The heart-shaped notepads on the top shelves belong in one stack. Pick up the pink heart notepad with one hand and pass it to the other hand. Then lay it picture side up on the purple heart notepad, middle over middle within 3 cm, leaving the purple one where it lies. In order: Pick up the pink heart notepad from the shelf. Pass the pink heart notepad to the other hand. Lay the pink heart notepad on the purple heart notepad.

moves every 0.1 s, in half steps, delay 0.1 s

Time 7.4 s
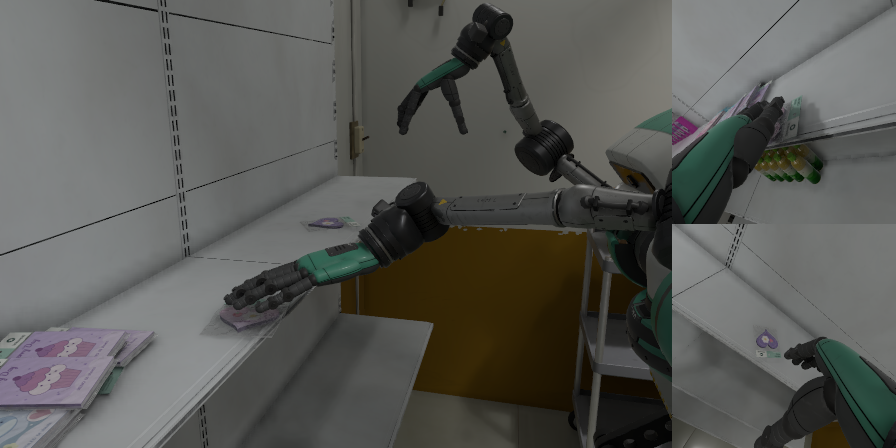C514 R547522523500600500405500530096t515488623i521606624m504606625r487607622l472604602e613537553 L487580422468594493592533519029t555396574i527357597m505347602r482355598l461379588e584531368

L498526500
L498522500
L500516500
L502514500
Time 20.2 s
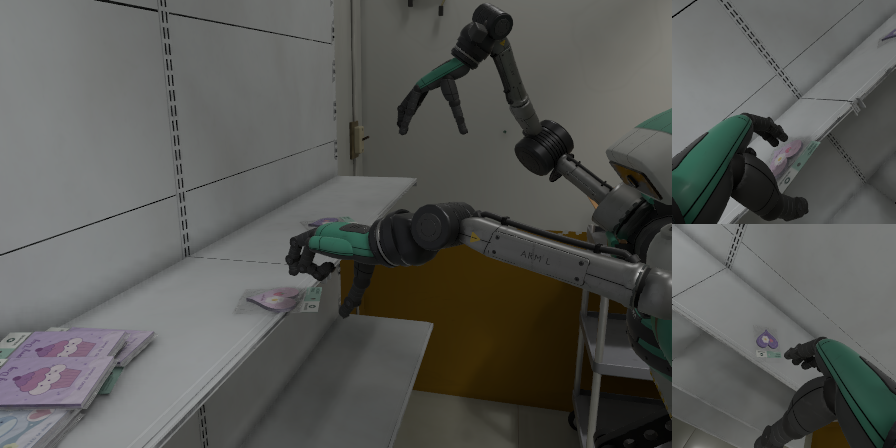C514 R547522523500600500405500530096t515488623i521606624m504606625r487607622l472604602e613537553 L494568426458585532567553448073t515496624i523408625m506408625r490460566l479461560e594552346

L500514500524500530500t500488500i500513500m500512500
L500512502524500530500t500490500i500512500m500512500
L500512502522500531500t500491500i500512500m500512500
L500512500521498529500t500491500i500512500m500512500
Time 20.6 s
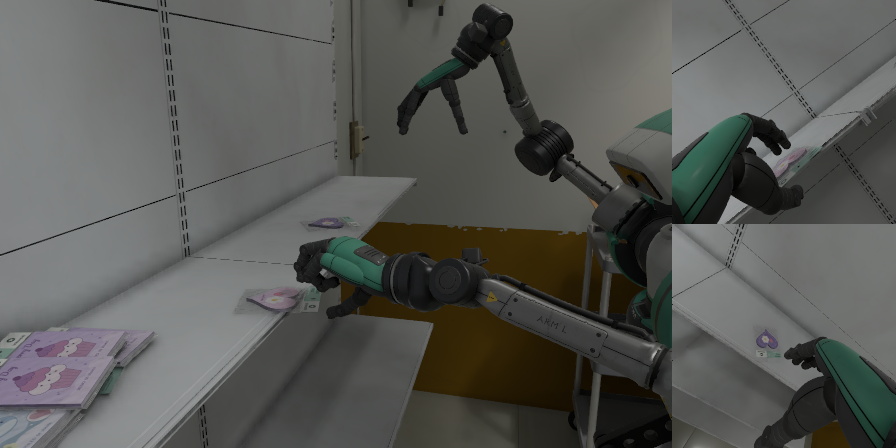C514 R547522523500600500405500530096t515488623i521606624m504606625r487607622l472604602e613537553 L494570427442567545554574459044t515482625i523423625m506423625r490460566l479461560e596568340

L500512498519498527500t500491500i500505500m500505500e508572497
L500512500519500527500t500497500i500505500m500505500e501600506
L499512504521502529500i500501500m500501500
L497514507524502530500t500495498i500504499m500504499r500500499l500500499
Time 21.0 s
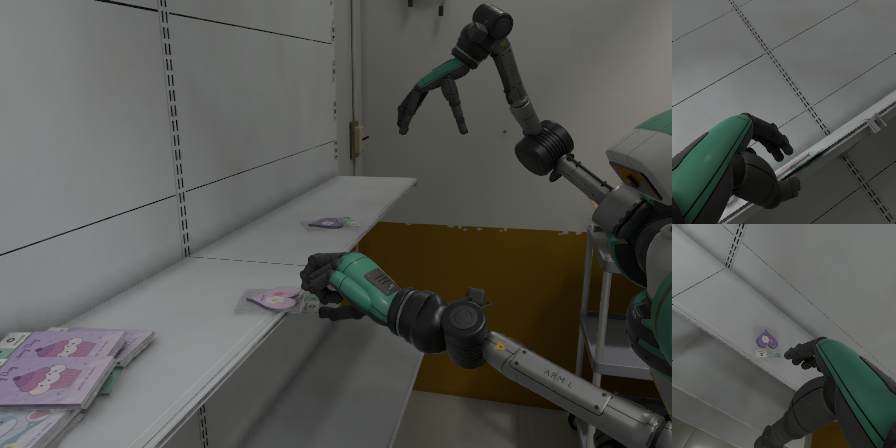C514 R547522523500600500405500530096t515488623i521606624m504606625r487607622l472604602e613537553 L493571428430548554538588471027t515474625i523432625m506432625r490460566l479461560e597585339

L494516503524500530500t500499500i500501500m500501500r500501500
L494514503524500530500t500496499i500502499m500502499r500500499
L495510505524500530500t501491498i500504499m500504499r500500498l501499498
L493510505524498530500t500501500i500500501m500500501r500500501l501500501
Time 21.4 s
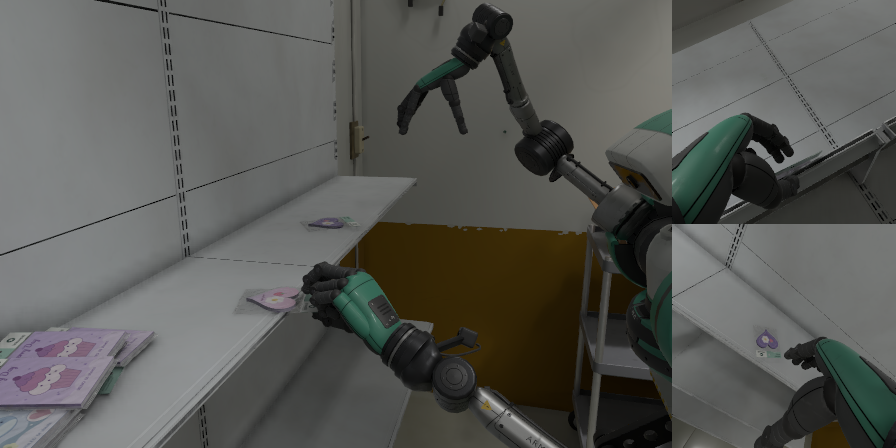C514 R547522523500600500405500530096t515488623i521606624m504606625r487607622l472604602e613537553 L492573429423522560518597486022t515471624i523435625m506434625r490460565l478461559e596614350

L493510505524498530500t500499500i500500501m500501500r500500501l500500501
L495508505516500522500t499505502i500498501m500498501
hold
hold
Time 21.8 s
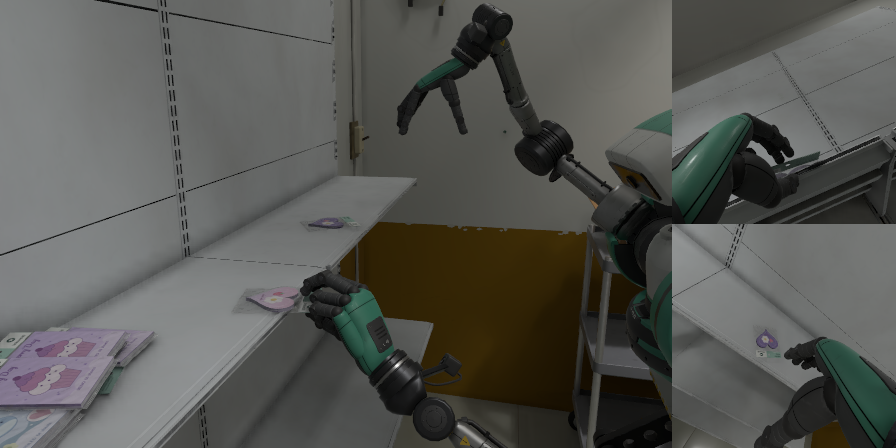C514 R547522523500600500405500530096t515488623i521606624m504606625r487607622l472604602e613537553 L491574430421500561500600500021t515471624i523435626m506435625r490460566l478461560e596631366

Lt500501500
hold
hold
hold
L500500498
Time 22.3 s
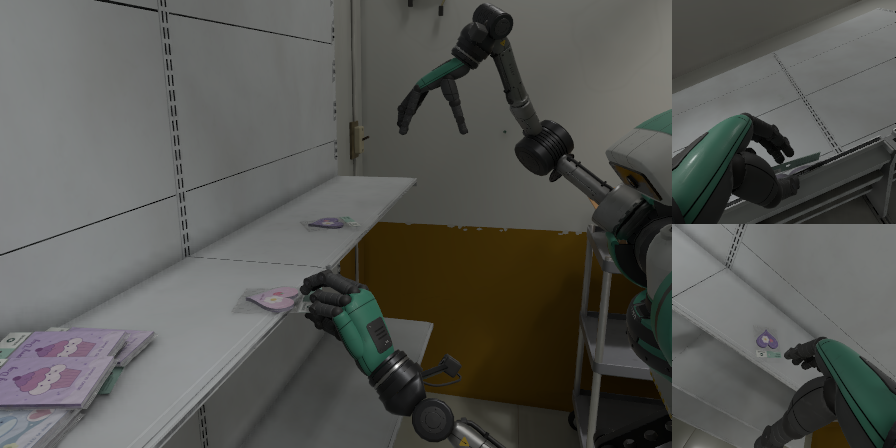C514 R547522523500600500405500530096t515488623i521606624m504606625r487607622l472604602e613537553 L491573430421500561500600500023t515472625i523434626m506434625r490460566l478461560e596631366

L500500498
hold
hold
Lt500495500i500505500m500505500
Lt500494500i500506500
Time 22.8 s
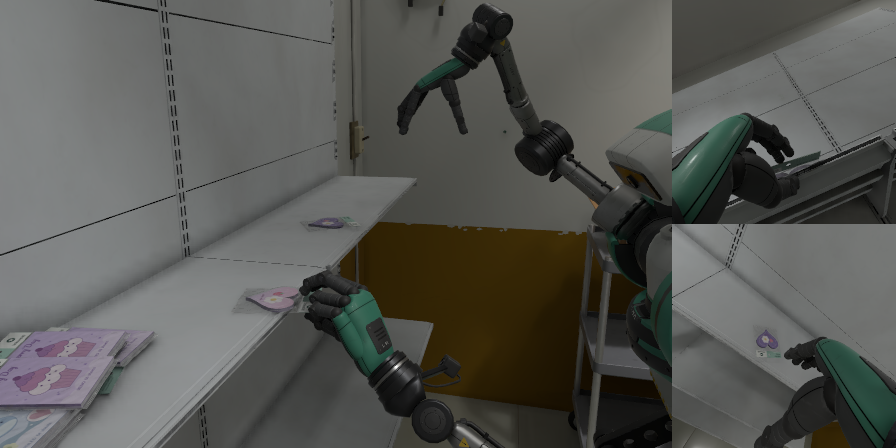C514 R547522523500600500405500530096t515488623i521606624m504606625r487607622l472604602e613537553 L490574429421500561500600500023t515472625i523434626m506434625r490460566l478461560e596631366

Li500506500m500505500
Lt500495500i500506500m500505500
Lt500495500i500506500m500505500
Lt500495500i500506500m500505500
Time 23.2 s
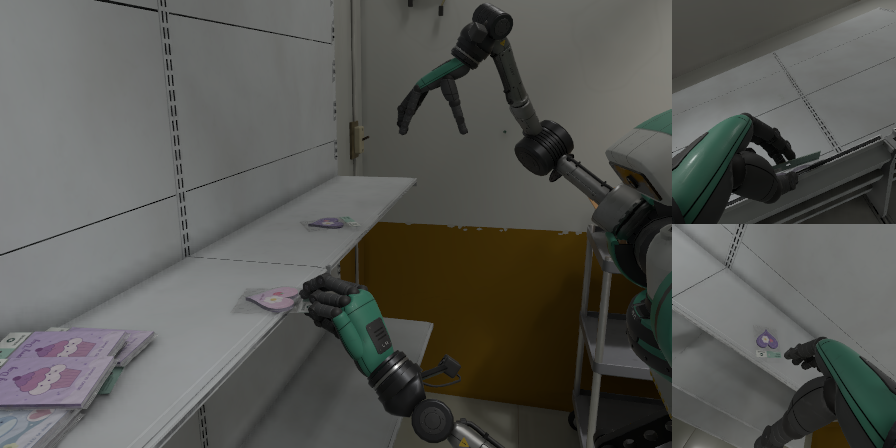C514 R547522523500600500405500530096t515488623i521606624m504606625r487607622l472604602e613537553 L490574430421500561500600500011t515466625i524441626m506440626r490460566l478461560e596631366

Lt500495500i500507500m500505500
Lt500495500m500505500
Lt500497499i500503499m500501499
Lt501493497i499504498m500503498r500500499l501500499
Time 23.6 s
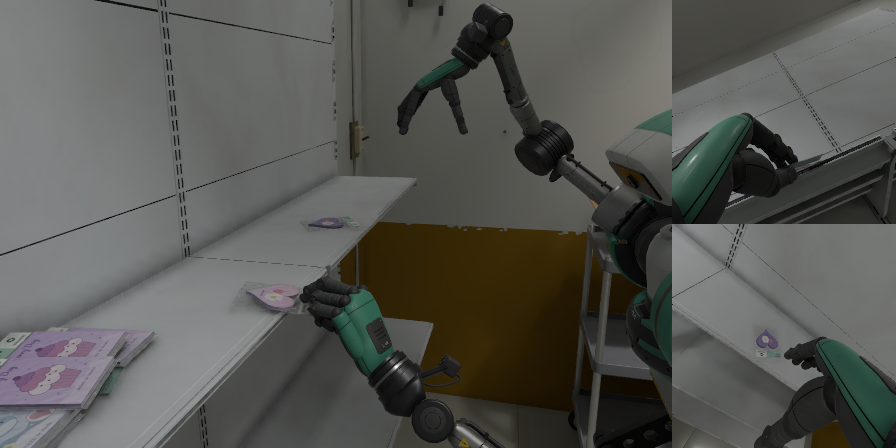C514 R547522523500600500405500530096t515488623i521606624m504606625r487607622l472604602e613537553 L490574430421500561500600500000t515461625i524447626m506446626r490460566l478461560e596631366

Lt501487495i498506497m500505497r500500497l501500497
Lt502483493i498509496m499508496
Lr500500497l501500497
Lr500500497l501500497
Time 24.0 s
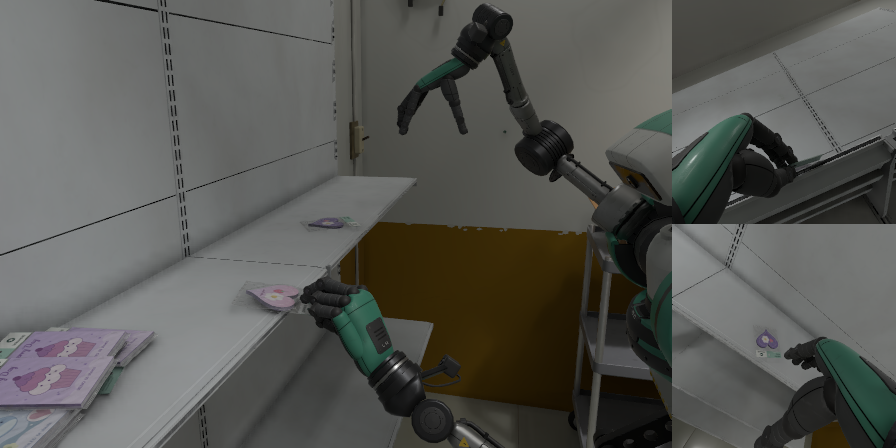C514 R547522523500600500405500530096t515488623i521606624m504606625r487607622l472604602e613537553 L490574430421500561500600500000t515459624i524449625m506447625r490460564l479461557e596631366

Ri501500500r500495501 Li497508497r500500497
Rm501500500r500472499l501485506 Lr500500497l500500498
Ri502500500m502500500r501440477l505454502 Lr500500497l500500498
Rr502441452l507437477
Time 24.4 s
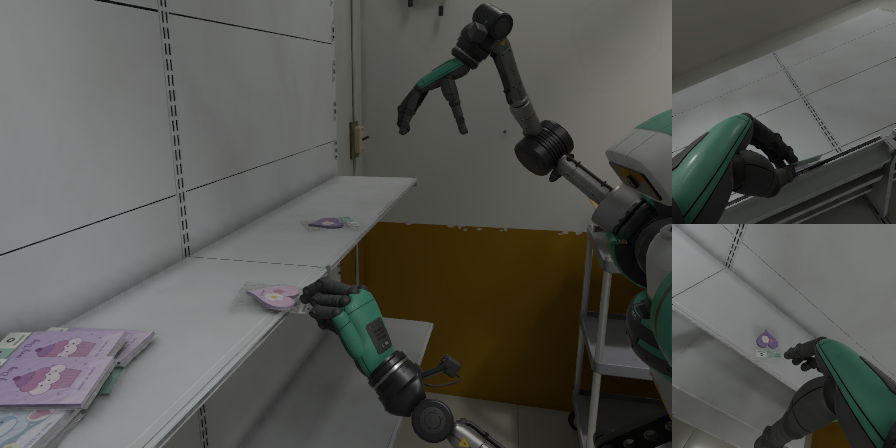C514 R547522523500600500405500530096t515488623i522605624m504606625r487603622l472604602e613537553 L490574430421500561500600500000t515459624i524449625m505447625r491460561l479461555e596631366

Rr505466447l506453454
Rr503492468l504481457 L500500500r499499498l500499499
Rr500500492l500499479
Rr500500498l501500496
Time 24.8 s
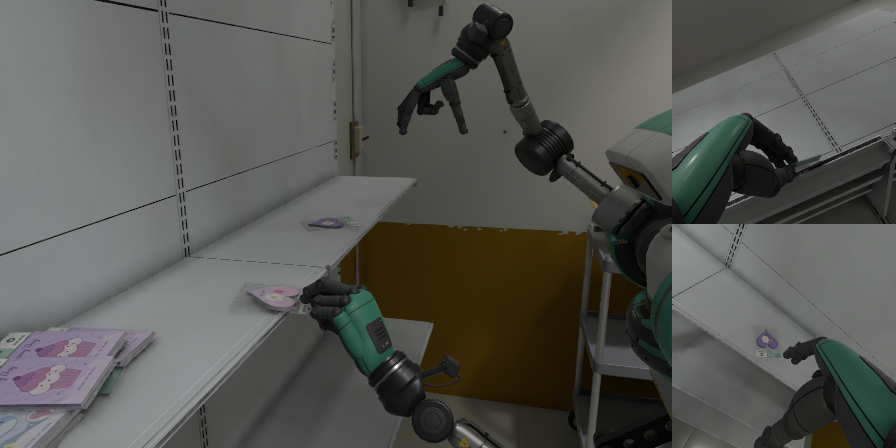C514 R547522523500600500405500530096t515488623i523606624m506606625r490540569l478538567e613537553 L490574430421500561500600500000t515459624i524448626m505447625r490460558l479461553e596631366

R497500494500498500500r499501498l501501498 L502488502i498509496r500498499l500499499
R490504479500492500500e503492495 L508456509
R482506465500488500500l500500498e505486491 L515432514500506500500
R478508453500484500500l500500499e504480485 L519436517500520500500
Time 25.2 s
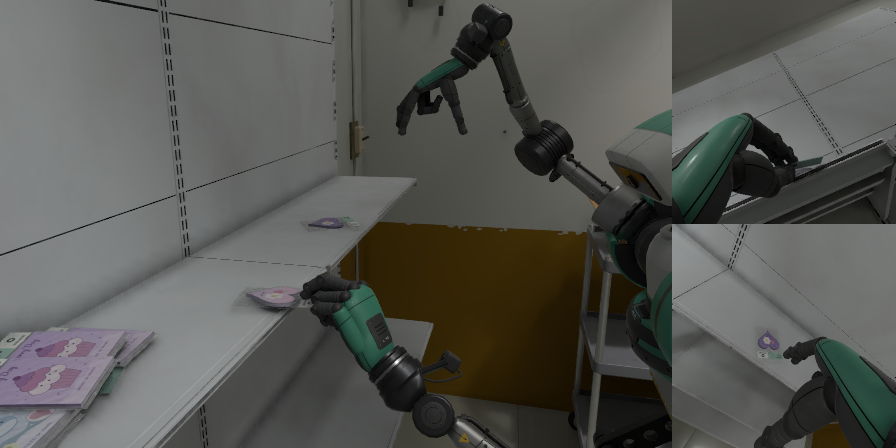C514 R546523521500600500404500528096t515488623i523606624m506606625r490540567l479539561e613537552 L491570430421501561500600500000t515459624i524449625m505447625r490458556l478459551e595631366

R475508448498482500500e503480481 L521452519500532500500
R472510444498482500500e496486478 L524464522500538500500
R472510444500482502500 L527468526500538500500
R472510446500480502500 L529474527500538502500
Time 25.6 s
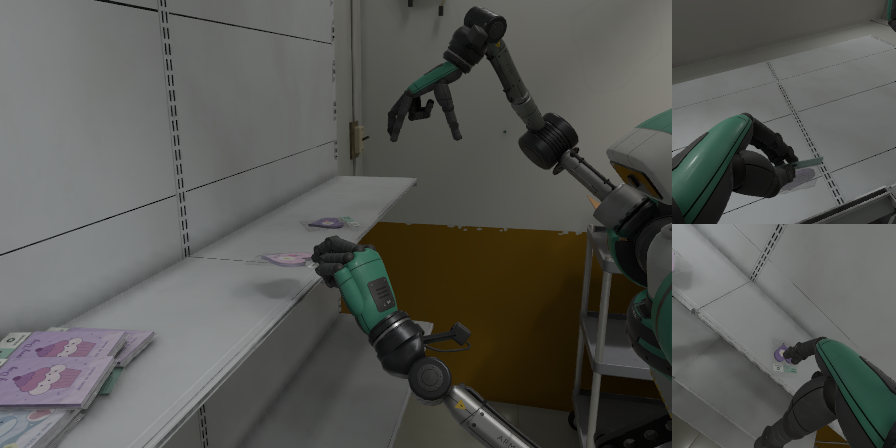C514 R542524513500600500402500518096t515488623i523606624m506606625r490541566l479539560e614533548 L495561434431501573501600500000t515459624i525449625m505447625r490458556l478459551e590619358

R473512448498480500500 L529480529500538500500
R473512448498482500500 L530482531500538500500
R472514446500482500500 L532484533500540500500
R472514446500482502500 L532488533500540500500
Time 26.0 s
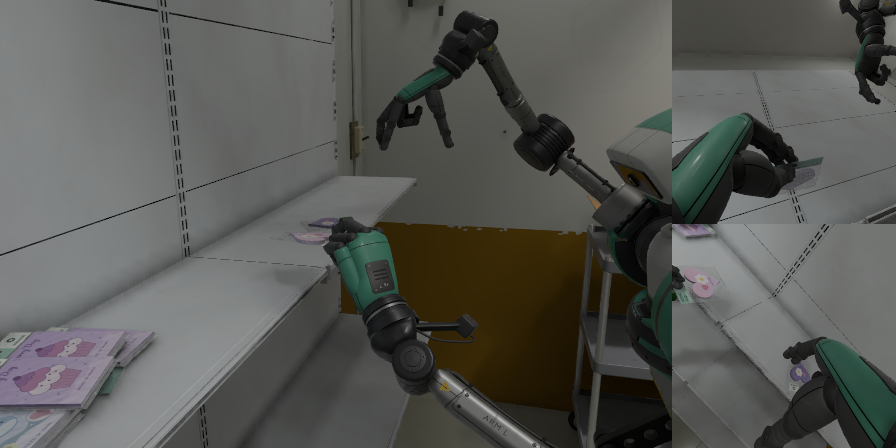C514 R535527500500600500400500503096t515488623i523606624m506606625r490541566l479539560e609533543 L502555442456501590500600499000t515459624i525449625m505447625r490458556l478459551e585609354

R472514446500480500500 L532490533500538500500
R473514448498480500500 L532492535500538500500
R474516446498482500500 L533492537500538500500
R475518448500482502500 L533494537500538500500
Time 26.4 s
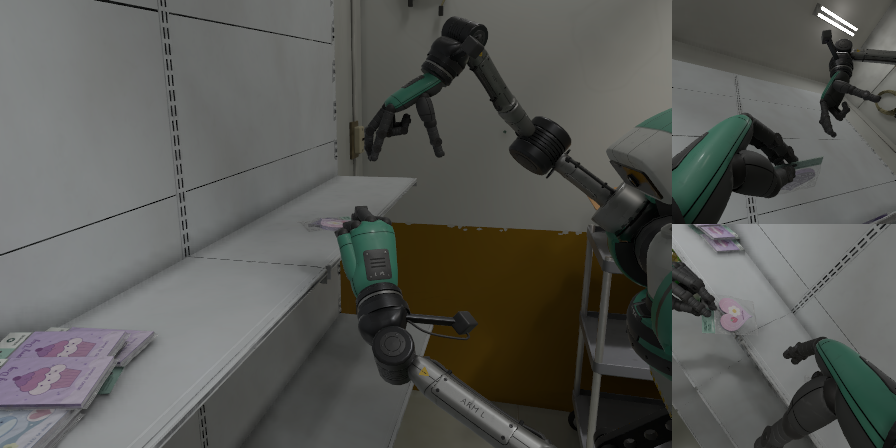C514 R530530489500600500401500489096t515488623i523606624m506606625r490541566l479539560e604534535 L510553449482500598500600500000t515459624i525449625m505447625r490458556l478459551e580604356

R475518450500482502500 L533496539500538500500
R476516455500484500500 L533496539500538500500
R479514461500486500500 L531498537500538500500
R484514466500488500500 L531500537500536500500
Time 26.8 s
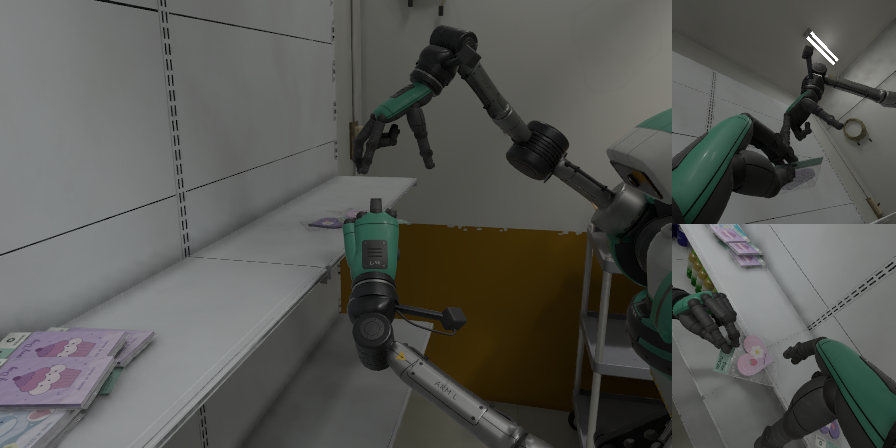C514 R524534479500600500403500477096t515488623i523606624m506606625r490541566l479539560e601536528 L518552456509500600500600500000t515459624i525449625m505447625r490458556l478459551e573603362

R488512476500490502500 L528500534500532500500
R494506487 L518498519
hold
L502498500500500500500
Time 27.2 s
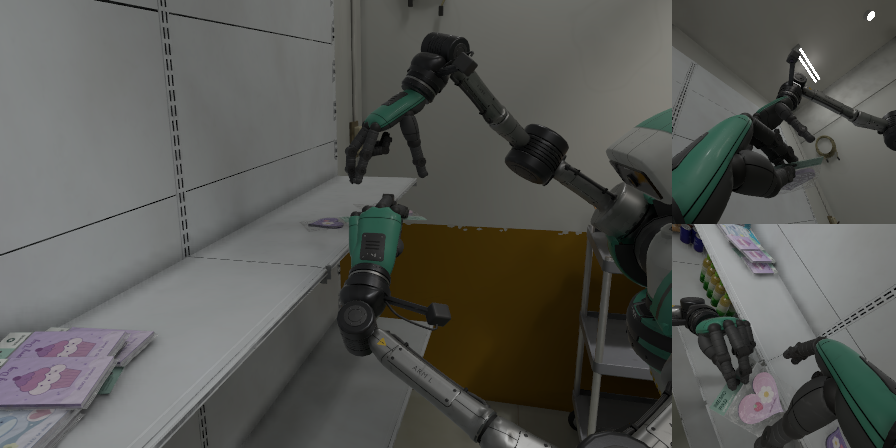C514 R522536474500600500405500470096t515488623i523606624m506606625r490541566l479539560e599537524 L524553462530500596500600500000t515459624i525449625m505447625r490458556l478459551e568603369

hold
L500500500
hold
R502516500498502500500 L500500500501500496500
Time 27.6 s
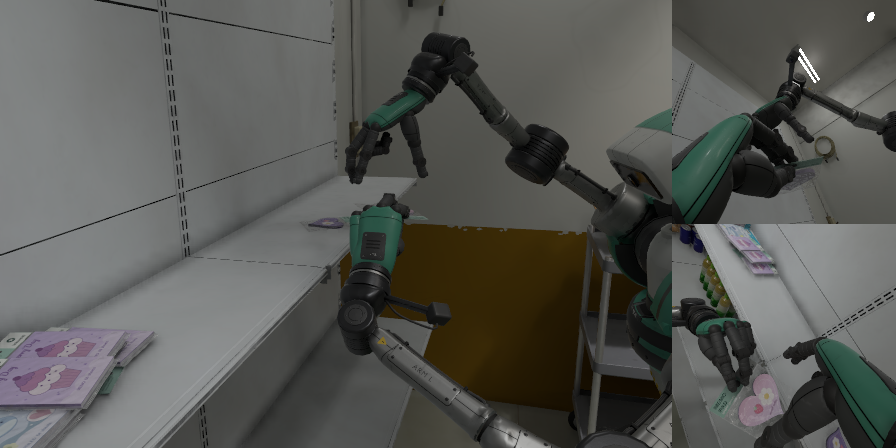C514 R522536473500600500405500470096t515488623i523606624m506606625r490541566l479539560e599537524 L524552462530500595500600500000t515459624i525449625m505447625r490458556l478459551e568603369

R505536495498504498500 L500500500502500489500
R503548495500506498500 L500500500502500486500
R503544495500506500500 L500500500501500484500
R502538498 L500500500502500487500
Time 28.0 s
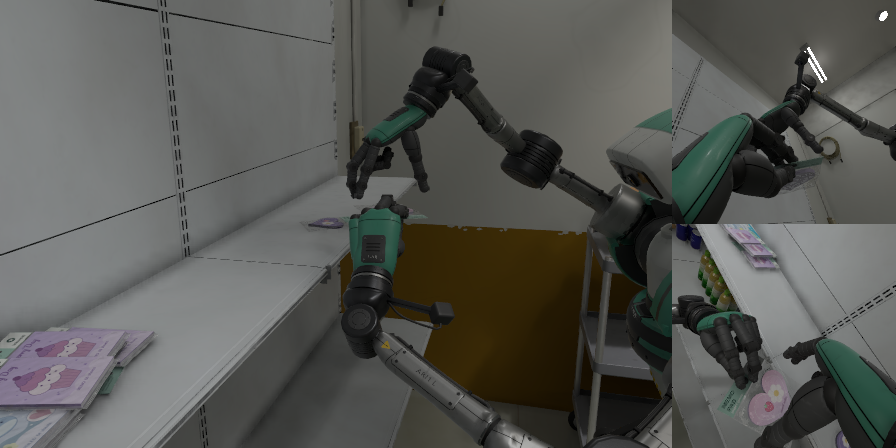C514 R522543473500600500404500473096t515488623i523606624m506606625r490541566l479539560e598540528 L524552462530497595508600500000t515459624i525449625m505447625r490458556l478459551e569604368

R502530500 Lt502485494i496509496m500508496r500499499l500499500
R500524502
R502518500 L500498500
R502512500
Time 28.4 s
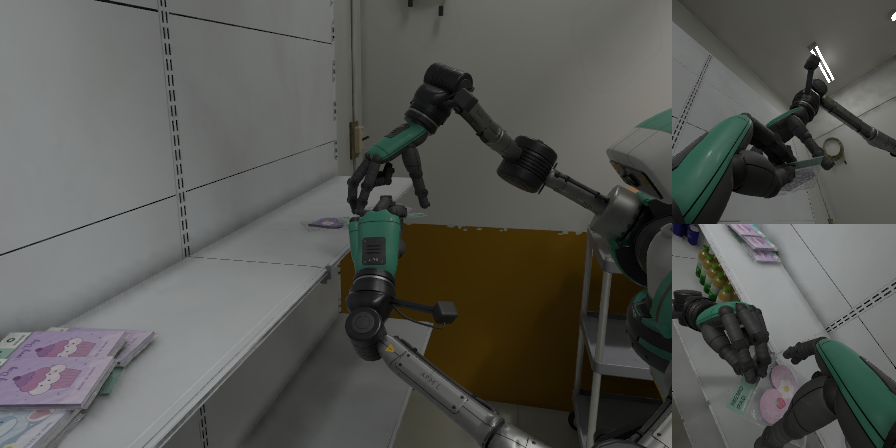C514 R522549472500600499403500474096t515488623i523606624m506606625r490541566l479539560e597543532 L524552462530495595512599501000t515459624i523449625m506447625r490457556l478458551e570605368

hold
R500500500
hold
Rt500502500i500495501m500498500
Rt500505501i500492501m500495500
Ri501493501
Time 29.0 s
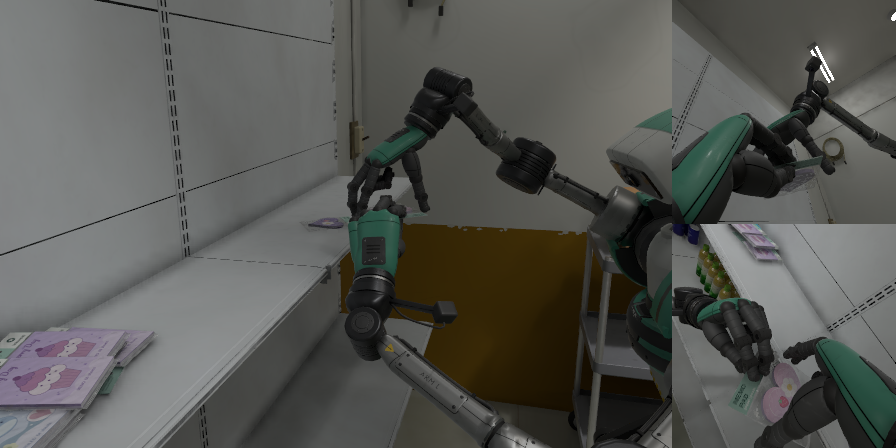C514 R522551472500600499403500474096t515488623i523605624m506606625r490541566l479539560e597544533 L524552462530495595512599501000t515459624i522449625m506447625r490457556l478458551e570605368

Rt500507501i501495500m500495500
Rt500506501i500495500m500495500
Rt500505500m500495500
Rt500504500i500495500m500495500
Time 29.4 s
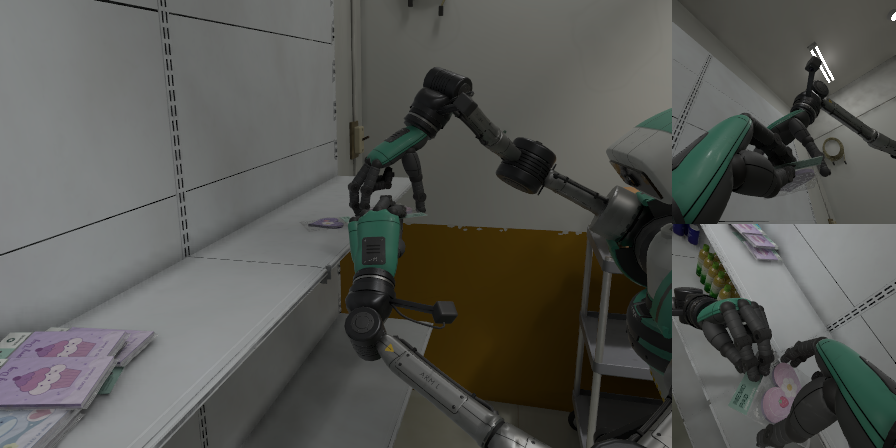C514 R522551472500600499403500474086t515496624i524595625m506599625r490541566l479539560e597544533 L524552462530495595512599501000t515459624i522449625m506447625r490457556l478458551e570605368

Rt500504500i500495500m501495500
Rt500505500i500501500m501495500 Lt502485494i499509497
Rt500505500i500502500m500495500
Rt500499500m500499500
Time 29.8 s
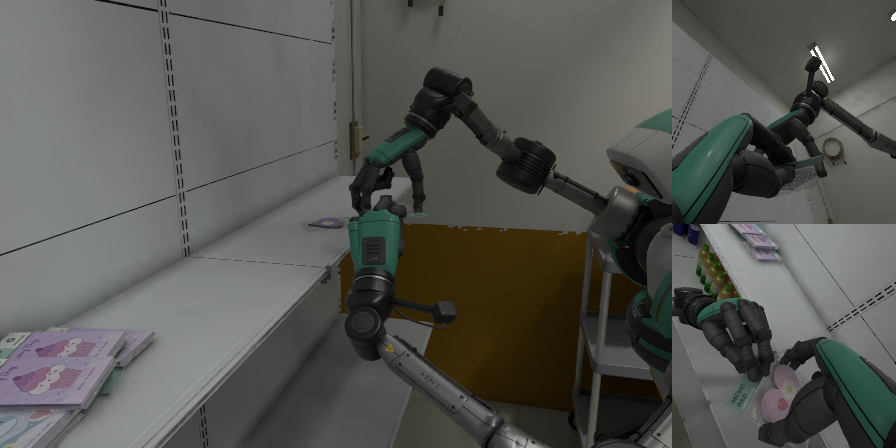C514 R522551472500600499403500474077t515500625i524591625m506594625r490541566l479539560e597544533 L524552462530495595512599501000t515459624i522449625m506447625r490457556l478458551e570605368

Rt500503500i500496500m500497500r500500499
Rt501509501i500493501m500495500r500500497l500500498
Rt501514501i500492501m500493500l501500497
Rr500500497
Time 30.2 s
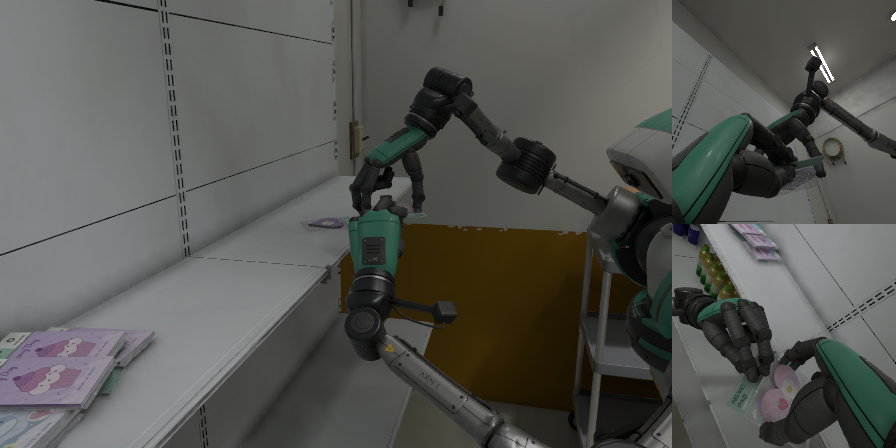C514 R522551472500600499403500474074t515502625i524591626m506593625r490540565l479539559e597544533 L524552462530495595512599501000t515459624i524449626m506447625r490457556l478458551e570605368

Ri499493500m500493500r500500497l501501497
Rr500500497
Rr500500497l500500498
Rt500513500i499494500r500500497l500500498
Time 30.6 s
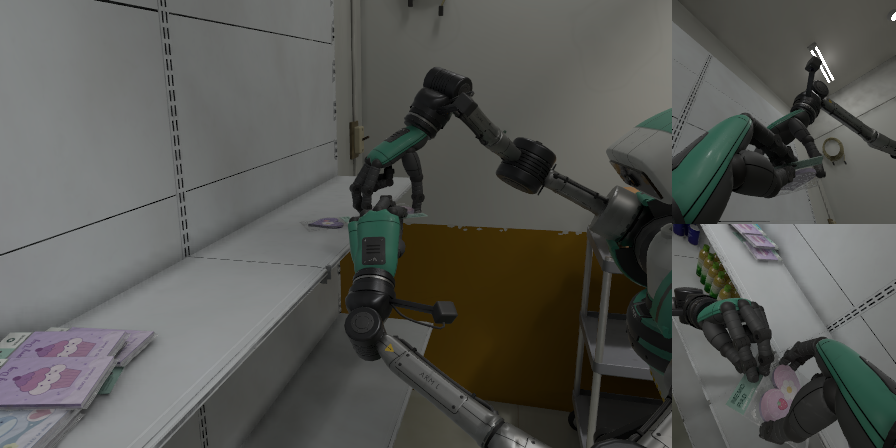C514 R522551472500600499403500474073t515503625i524590626m506592625r490540561l479540555e597544533 L524552462530495595512599501000t515459624i524449626m506447625r490457556l478458551e570605368

Lt501487495i498507497m500507496
Rr500501497l500501498 Lt500495499i499503499m500503499
R500498502 L500498502t500501500i500499500m500499500
Lt500501500i500499500
R499498504t501513500r500501499l500501499 L501500504t500501500i500498500m500498500
L499500492t500502500i500498500m500498500
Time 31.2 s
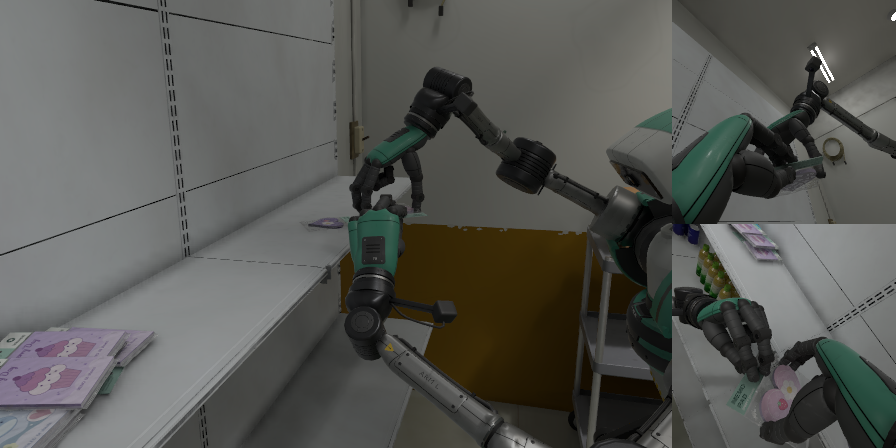C514 R522551473500600499403500474073t514503625i524590626m506592625r490541557l478541552e597544533 L524552463530495595512599501000t515461624i524448626m506446625r490457556l478458551e569605368

L496500476t500504500i500495500m500495500r500500501
R496500513r500501499l500501499 L493500459t500510500i500488500m500490500r500501502l500500503
R491500528 L495502446t500515500i500484500m500486500r500502506l501502505
R482502550500504500500 L499504433t501518500i500485500m500483500r500501504l501502506
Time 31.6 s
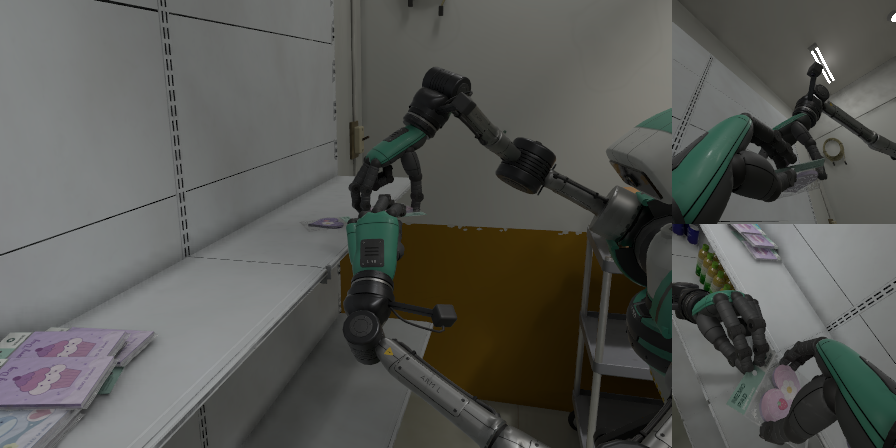C514 R522551473500600499403500474073t515503625i524590625m506592625r490542557l478541552e597544534 L523552460530495595512599501006t514464624i524444626m506442625r490457556l478458551e571604366

R475502567500508500500 L501504425t501514500i500486500m500487500r500503504
R470504582500516500500 L505502426r500502503
R465506591502522500500 L509500435t500503500r500502503l500500502
R462510596502526500500 L507500460r500500502
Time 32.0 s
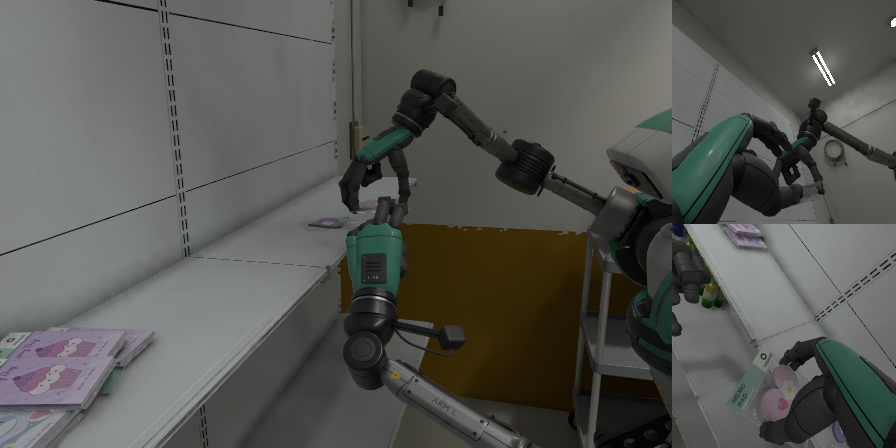C514 R517551486500600499402500480073t515503625i524590625m506592625r490543556l478542551e598545538 L522553444530495595512599501044t515483624i524424626m506423625r490461562l479460557e576601358

R462512598502526502500 Lr500500502
R462512598502528502500 L500500500r500499501l500501501
R462514598502528502500 Lr500499501
R463516594500528502500 Lr500499501
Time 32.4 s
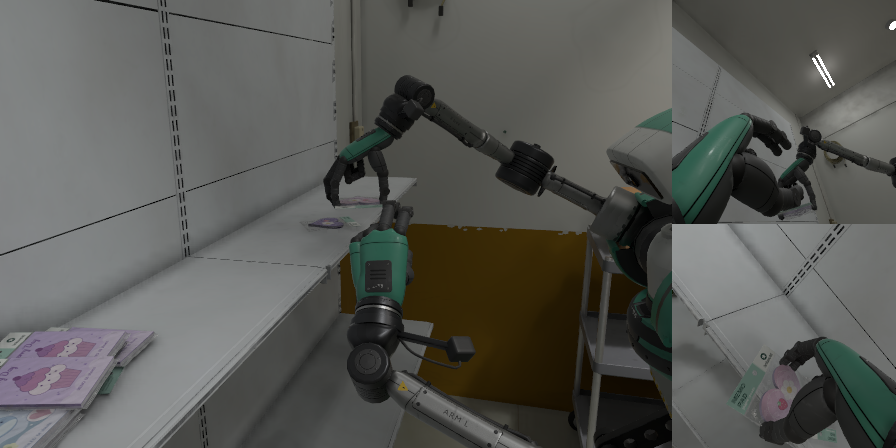C514 R509553506500600500400500498073t515503625i524590625m506592625r490543556l478542551e599546541 L523553439530495595512599501046t515484624i524422626m506423625r490461565l478460559e579600355

R463522592502526502500 L502500500
R464526587502526502500
R467528581502524502500
R475528565502518502500
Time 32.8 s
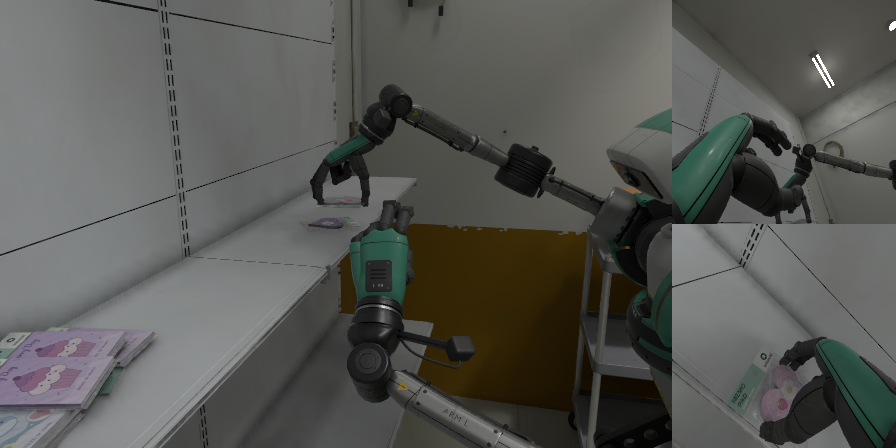C514 R502557523499600501401499515073t515503625i524590625m506592625r490543556l478542551e599548542 L523553439530495595512599501046t515484624i524422626m506423625r490460566l478461560e579600355

R482526548502512502500
R491518528
R496506513
R500500502500500500500
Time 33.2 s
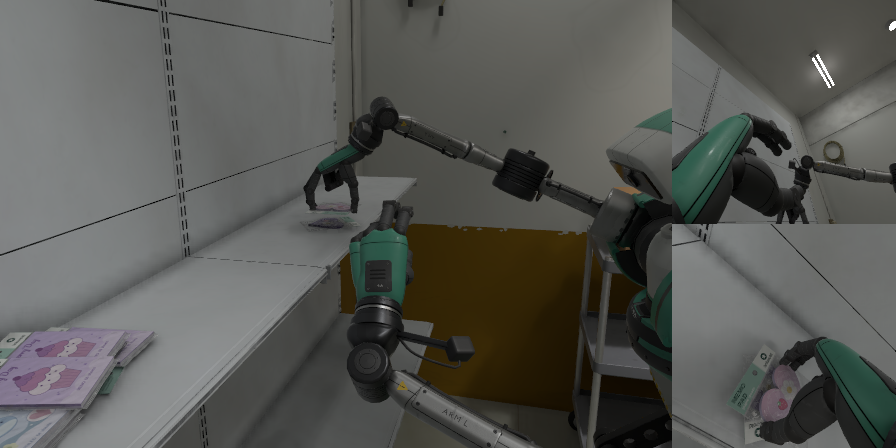C514 R497563535499600502404498526073t515503625i524590625m506592625r490543556l478542551e598550542 L523553439530495595512599501046t515484624i524422626m506423625r490460566l478461560e579600355

hold
hold
R500502498500502500500
R498506500500506500500
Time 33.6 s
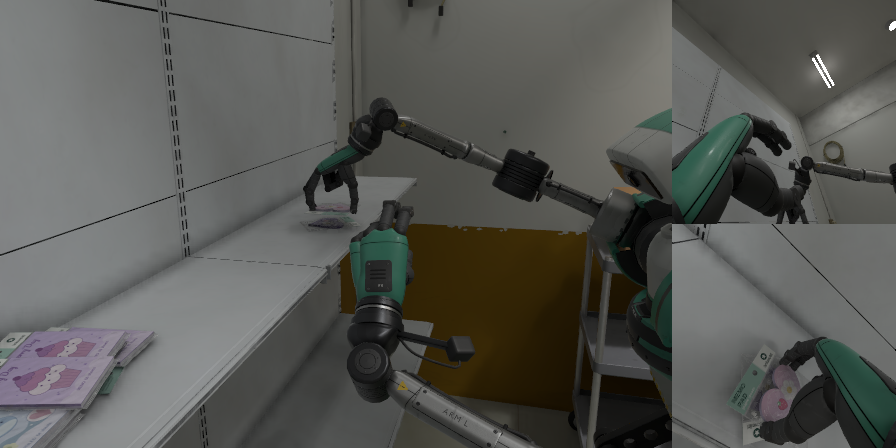C514 R497563536499600502404498527073t515503625i524590625m506592625r490543556l478542551e598550542 L523553439530495595512599501046t515484624i524422626m506423625r490460566l478461560e579600355

R496510501500506500500
R496510503500506500500
R498510502502508498500
R498510502502508498500
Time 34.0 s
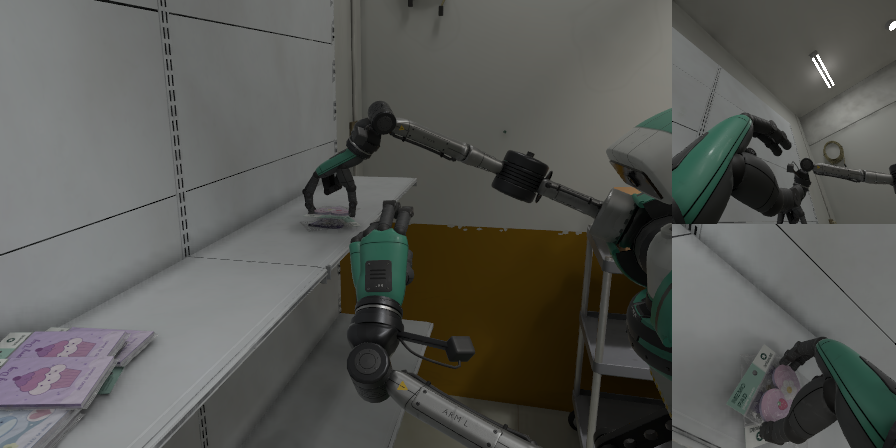C514 R496565536499600502405498531073t515503625i524590625m506592625r490543556l478542551e597551541 L523553439530495595512599501046t515484624i524422626m506423625r490460566l478461560e579600355

R498510502500508500500
R496510503500506500500
R498510502
R500508500
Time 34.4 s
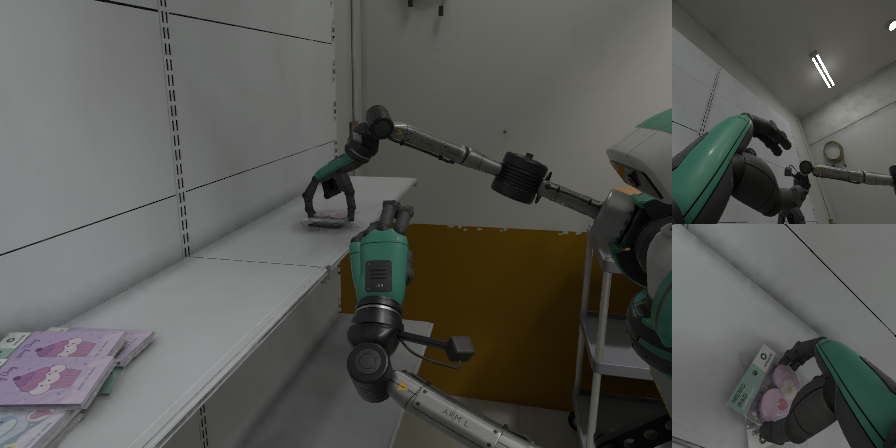C514 R496567537500600502406499535073t515503625i524590625m506592625r490543556l478542551e597551541 L523553439530495595512599501046t515484624i524422626m506423625r490460566l478461560e579600355

R500508500
R500506500
R502506500
R502508500
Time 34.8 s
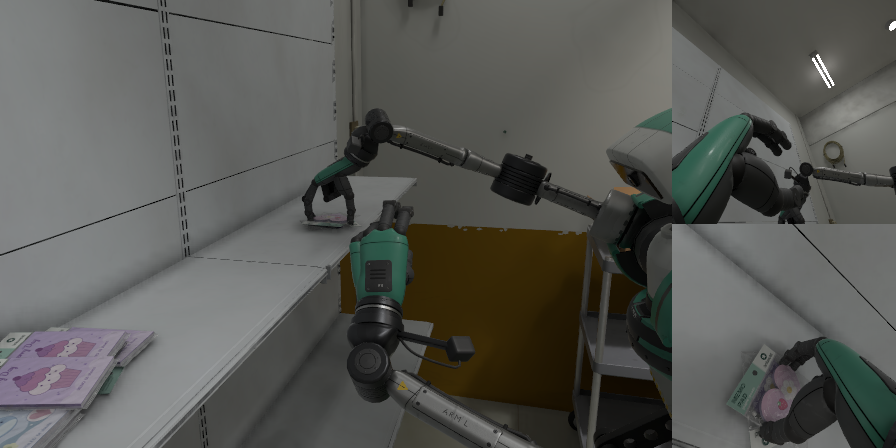C514 R495569537500600502407499536073t515503625i524590625m506592625r490543556l478542551e597552541 L523553439530495595512599501046t515484624i524422626m506423625r490460566l478461560e579600355

R500500500
hold
hold
hold
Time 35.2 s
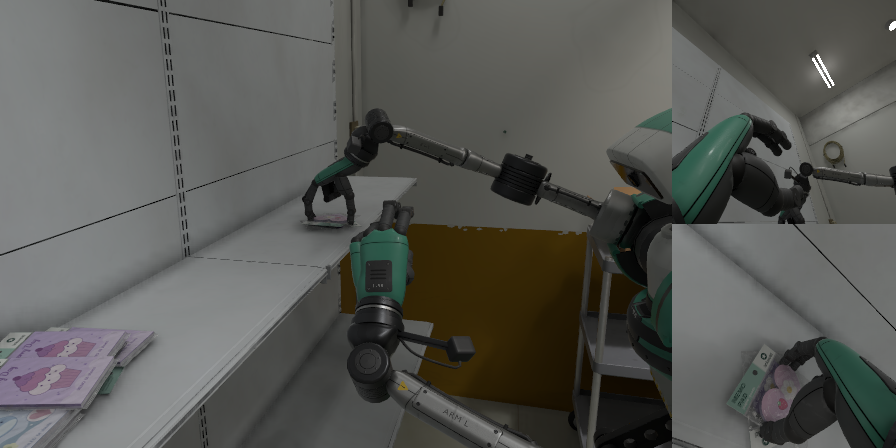C514 R496569537500600502407499536073t515503625i524591625m506592626r490543556l478542551e597552541 L524553439530495595512599501046t515484624i524422626m506423625r490460566l478461560e579600355

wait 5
Rt500506500i500497500m500497500
R500498500t499500500i500499500m500499500
R500496500t500499500i500501500m500501500
R502492500t500499500i500502500m500502500
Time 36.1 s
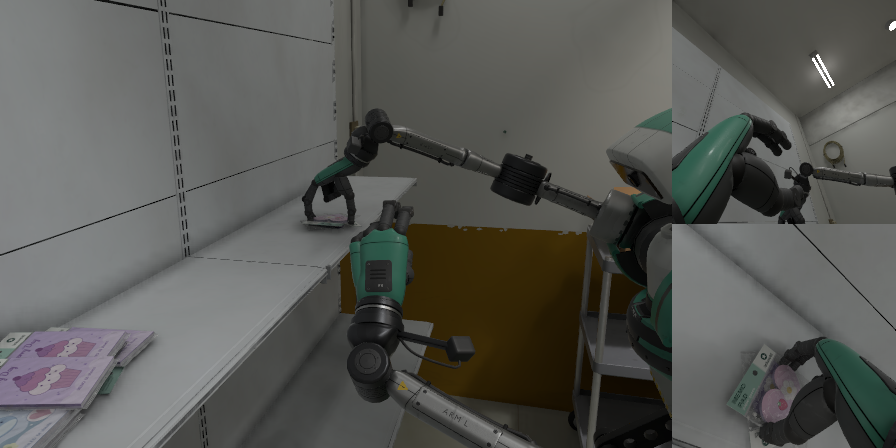C514 R495569537500600502407499536075t515501624i524591625m506592626r490543556l478542551e597552541 L523553439530495595512599501046t515484624i524422626m506423625r490460566l478461560e579600355

R506480499t500499500i500503500m500503500
R510466496t500498500i500503500m500503500
R519446493t500492500i500506500m500508500r500500503l501498502
R532434488i500506500m500506500r500499504l500499502
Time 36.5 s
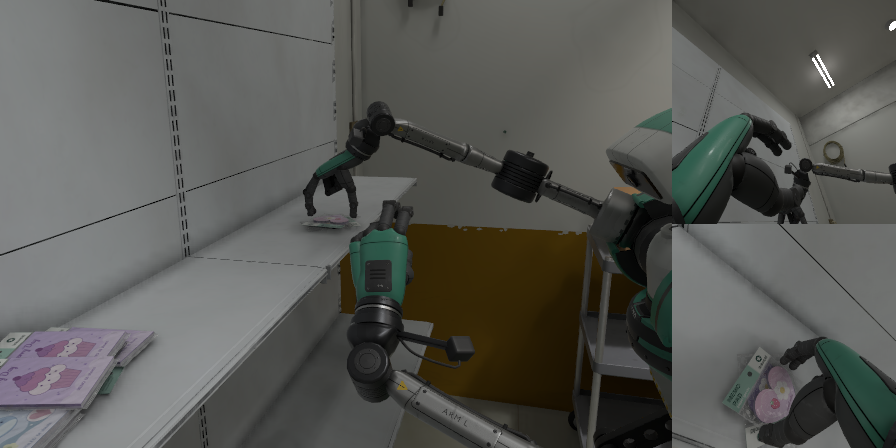C514 R497564537500600503407499536081t514499624i524594625m506596626r490543556l478542551e597550540 L523553439530495595512599501046t515484624i524422626m506423625r490460566l478461560e579600355

R554426483i500506500r500497504l500499504
R573430477r500498505l500499503
R583444473r500500504l501498504
R579462474r500500504l501498503
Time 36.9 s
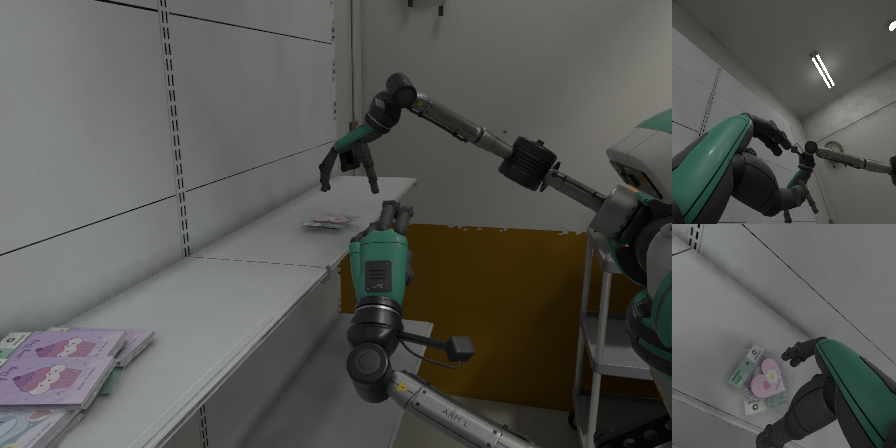C514 R506552533500600503407499536094t514492624i524601625m506601626r490540561l478541555e602544544 L523553439530495595512599501046t515484624i524422626m506423625r490460566l478461560e579600355

R552480483l501499504
Rr500500502l500500502
hold
Rl500500501
